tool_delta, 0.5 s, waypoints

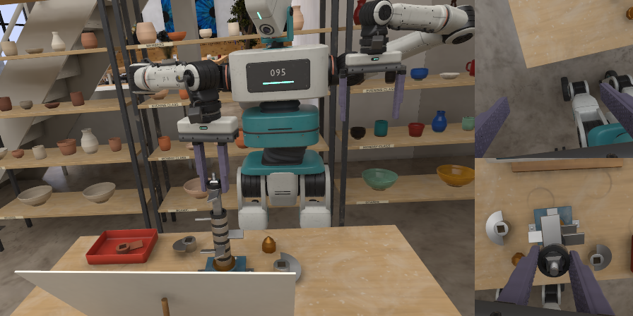R -81 326 686, 0 100 0, -96 0 29, 41. L 348 229 865, 0 100 0, -99 0 14, 128. Base. Camera 587, -3 35 94, 100 8 0

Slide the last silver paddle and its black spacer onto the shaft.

R500500552500500500489 L500500500 B500500500
